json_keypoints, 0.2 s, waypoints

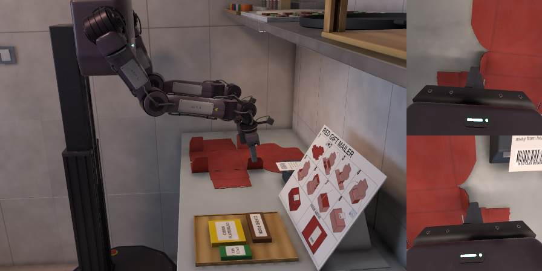R 596 -92 68, 17 0 -99, 5 -100 0, 0. L 582 222 69, 18 1 -98, 5 -100 0, 0. Base. Camera 347 -1557 680, 3 94 -33, 100 -4 -3
{"right": {"points": [575.2, -92.6, 186.1, 595.2, -82.0, 67.8, 596.2, -102.0, 67.9]}, "left": {"points": [560.4, 221.6, 187.2, 582.5, 212.3, 69.2, 581.6, 232.2, 69.2]}, "base": [0.0, 0.0, 0.000]}

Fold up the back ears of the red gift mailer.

{"right": {"points": [573.4, -70.5, 192.8, 595.6, -59.5, 75.0, 596.5, -79.4, 75.0]}, "left": {"points": [559.9, 199.4, 193.8, 583.9, 189.9, 76.2, 582.9, 209.9, 76.1]}, "base": [0.0, 0.2, 0.000]}
